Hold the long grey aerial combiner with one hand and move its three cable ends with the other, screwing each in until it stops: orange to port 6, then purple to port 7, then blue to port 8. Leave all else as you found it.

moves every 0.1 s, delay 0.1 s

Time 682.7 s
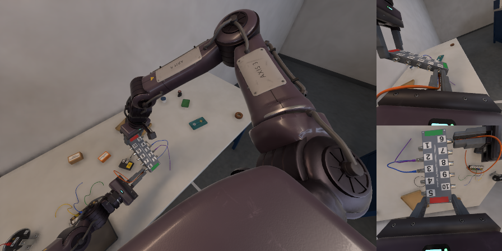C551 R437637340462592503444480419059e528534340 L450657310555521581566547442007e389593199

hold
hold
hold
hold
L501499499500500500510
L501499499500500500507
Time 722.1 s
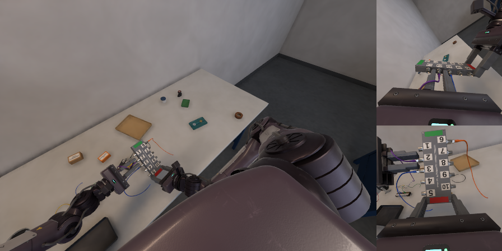C551 R462670314422546543556521580059e568600321 L442651319557520580554563445017e384578218

hold
hold
hold
hold
hold
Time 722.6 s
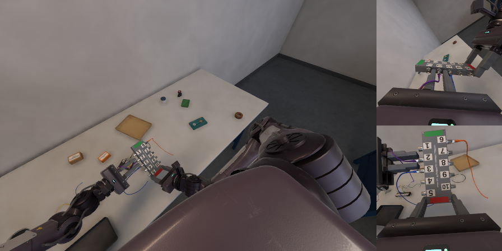C551 R462670314422546543556521580059e568600321 L442651319557520580554563445017e384578218

hold
hold
hold
hold
hold
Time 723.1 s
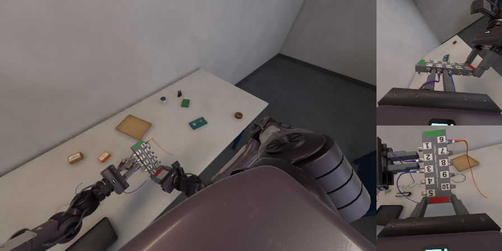C551 R462670314422546543556521580059e568600321 L442651319557520580554563445017e384578218

hold
hold
hold
hold
hold
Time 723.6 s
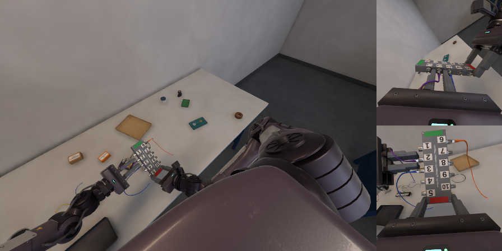C551 R462670314422546543556521580059e568600321 L442651319557520580554563445017e384578218

hold
hold
hold
hold
hold
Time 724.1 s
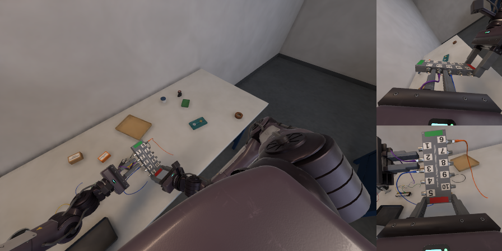C551 R462670314422546543556521580059e568600321 L442651319557520580554563445017e384578218

hold
hold
L500499499500500500482
hold
hold
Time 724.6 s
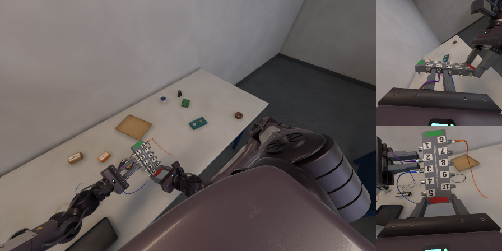C551 R462670314422546543556521580059e568600321 L442651319557520580554563445017e384578218

hold
hold
hold
hold
L501499499490496486500
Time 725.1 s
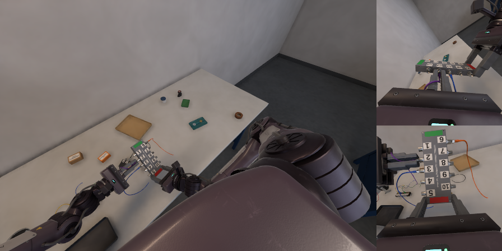C551 R462670314422546543556521580059e568600321 L441651319557520580554563445007e384578218

L501499499476491467500
L501499498469489456500
L501499498467488453500
L501500498466488453500e502509490
L501499499466488453500
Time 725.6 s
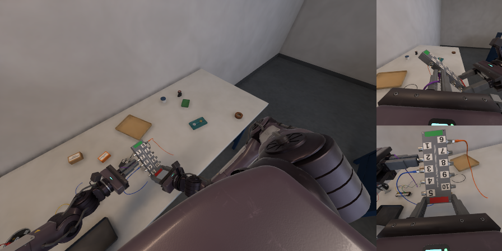C551 R462670314422546543556521580059e568600321 L441651319557520580582496443007e384582212

L501499499466488453500
L501499499466488453500
L501500499467488453500
L501499499467488453500e504509493
L501499499466489454500
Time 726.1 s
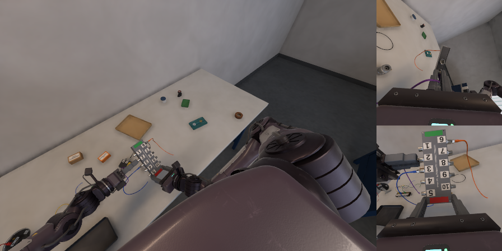C551 R462670314422545543556521580059e568600321 L441651319557520580542410493007e386587205

L501499499466489453500
L501500499467488453500
L501499498467488454500
L501499499466489454500
L501499499466489453500e506509496
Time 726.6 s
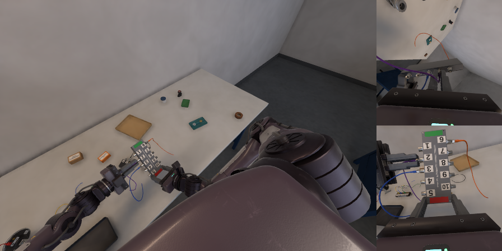C551 R462670314422545543556521580059e568600321 L441650319556520580455426550007e389593200

L501499499466488453500
L501499499466488453500
L501499499467488453500
L501499499467488453500e507509496
L501499499466489453500
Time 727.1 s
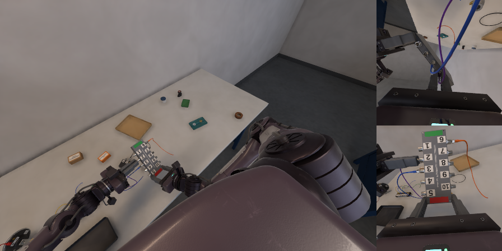C551 R462670314422545543556521580059e568600321 L441651319557520580418526551007e393598196

L501499499466489453500
L501499499467488453500
L501499499467488453500
L501499499467488453500e510510498
L501499499466488454500
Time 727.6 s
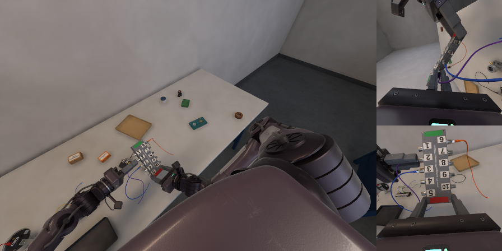C551 R462670314422545543556521580059e568600321 L441650319557520580474596494007e398604193

L500499499466489454500
L500499499467489454500
L501499499477491467500
L501499499491496486500
hold
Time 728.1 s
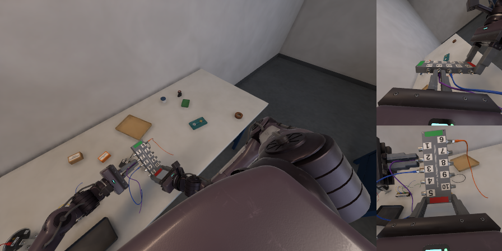C551 R461671314422545543556521580059e568600321 L441651319557520580553565446007e404609191

hold
hold
hold
hold
L501499499500500500510
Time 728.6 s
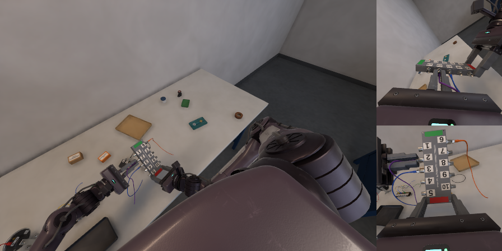C551 R462671314422545543556521580059e568600321 L441651319557520580555563445007e404610191

L501499499500500500507
hold
hold
L501499499501500501500
L500500499510504515500
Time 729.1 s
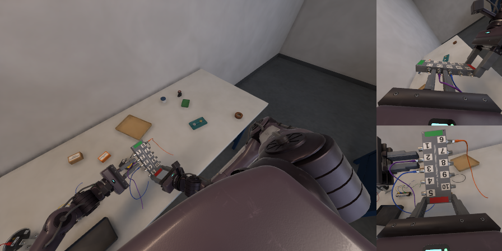C551 R461671314422546543556521580059e568600321 L441651319557520580555563445014e404610191

L500500499524508533500
L500499499532511544500
L501499499533512547500
L500499499534512547500
L501500499534512547500e488488507
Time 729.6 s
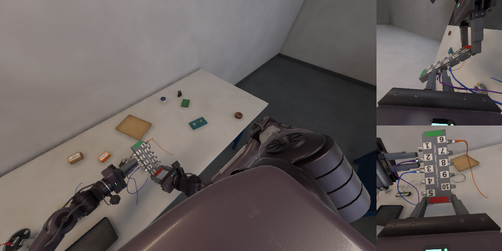C551 R461671314422546543556521580059e568600321 L441651319557520580498597477014e400606192

L501500498534512547500
L501499499534512547500
L500499499534511547500
L500499499534511547500
L501499499533512546500e490489509
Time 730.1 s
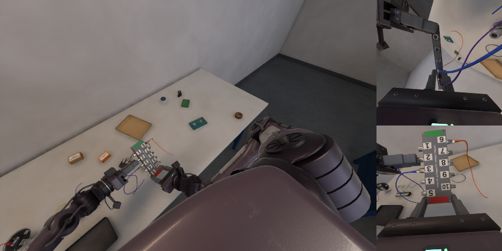C551 R461671314422546543556521580059e568600321 L441651319557520580425552540014e394600195

L501499499533512547500
L500499499534512547500
L501500498534512547500
L501499499534511547500e493489510
L501499499534511546500
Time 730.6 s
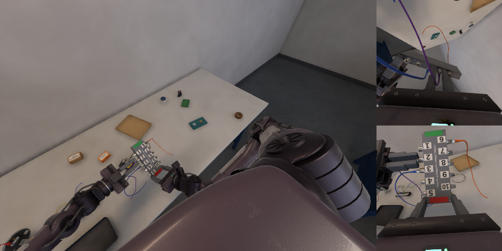C551 R462670314422546543556521580059e568600321 L441651319557520580437448558014e390594199

L500499499534512546500
L501500499533512547500
L501499499534512547500
L501499499534512547500e495490512
L500499499534511547500
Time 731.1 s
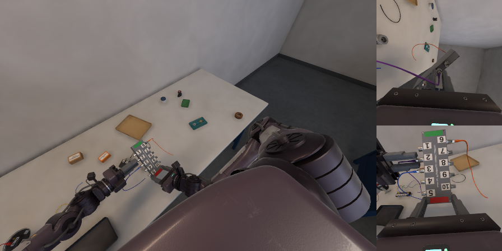C551 R462671314422546543556521580059e568600321 L442651319557520580520403510014e387589204

L500499499534512547500
L501500499534512547500
L501499499534512546500e497490515
L501499498534512547500
L500499499534512547500
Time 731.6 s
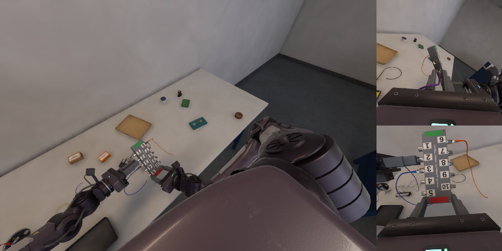C551 R462671314422546543556521580059e568600321 L441651319557520580581467451014e384584210

L501499499533512546500
L501499499533512546500
L501499499524508533500e500493513
L501500499510503514500
hold
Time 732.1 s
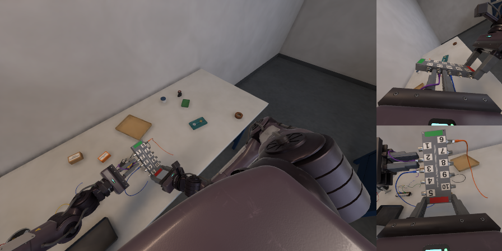C551 R462670314422546543556521580059e568600321 L441650319557520580556561445014e384578216

hold
hold
hold
hold
hold
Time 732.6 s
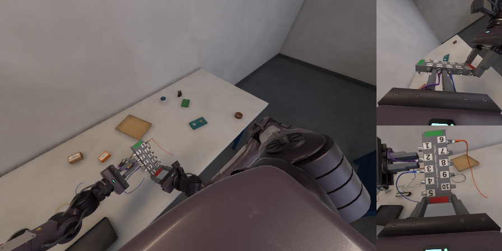C551 R462670314422546543556521580059e568600321 L441651319557520580555563445014e384578217

hold
hold
hold
hold
L501499499500500500486
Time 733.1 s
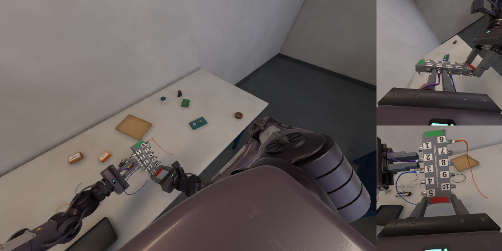C551 R462670314422546543556521580059e568600321 L441651319557520580555563445014e384578217

hold
hold
hold
hold
hold
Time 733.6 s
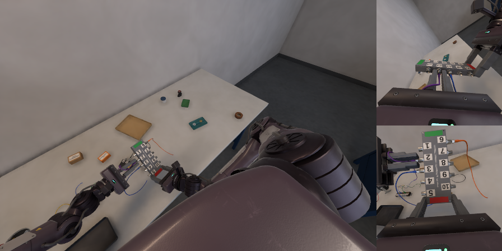C551 R462670314422546543556521580059e568600321 L441650319557520580555563445007e384578217

L500499498500500499500
L500499498490497486500
L501499499476492467500
L501499499469489456500
L501499498467488454500
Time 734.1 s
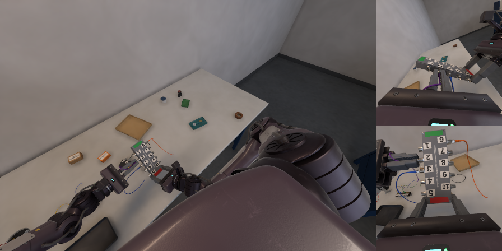C551 R462670314422545543556521580059e568600321 L441650319557520580570538440007e384580214

L501499498466488453500e502509490
L501499499466488453500
L501499499466488453500
L500500499466488454500
L500500498467488453500
